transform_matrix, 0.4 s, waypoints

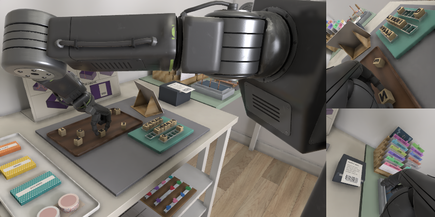R 553 -134 1050, 0 0 -100, 100 0 0, 81, tips 13 -10 103, 18 89 104, 3 90 105, -11 90 102, -24 88 86. L 471 354 836, 0 0 -100, -53 85 0, 14, tips 12 -21 104, 13 -58 105, 6 -37 62, -9 -34 56, -18 -33 50. Base. Camera -247 459 1275, 82 -37 -43, -37 -92 9
right matrix: 0.001 1.000 -0.002 0.553 1.000 -0.001 -0.002 -0.134 -0.002 -0.002 -1.000 1.050; gripper: 0.081; thumb: 0.013 -0.010 0.103; index: 0.018 0.089 0.104; middle: 0.003 0.090 0.105; ring: -0.011 0.090 0.102; little: -0.024 0.088 0.086
left matrix: -0.851 -0.525 -0.002 0.471 -0.525 0.851 0.001 0.354 0.001 0.002 -1.000 0.836; gripper: 0.014; thumb: 0.012 -0.021 0.104; index: 0.013 -0.058 0.105; middle: 0.006 -0.037 0.062; ring: -0.009 -0.034 0.056; little: -0.018 -0.033 0.050
base: 0.000 0.000 0.000

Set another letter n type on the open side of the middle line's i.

right matrix: 0.001 1.000 -0.001 0.552 1.000 -0.001 -0.001 -0.134 -0.001 -0.001 -1.000 1.050
left matrix: -0.851 -0.525 -0.001 0.470 -0.525 0.851 0.002 0.354 0.000 0.002 -1.000 0.835; gripper: 0.007; thumb: 0.012 -0.025 0.104; index: 0.013 -0.053 0.105; ring: -0.009 -0.034 0.055
